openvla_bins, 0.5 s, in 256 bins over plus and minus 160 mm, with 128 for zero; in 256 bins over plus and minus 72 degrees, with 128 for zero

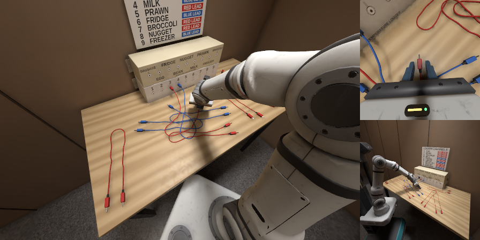R 112 -91 675, 10 7 99, 98 15 -11, 29. Base. Head 26 52. Camera 491, 0 -62 -78

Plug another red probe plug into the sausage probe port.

128 128 128 128 128 128 0 128 128 128 128 128
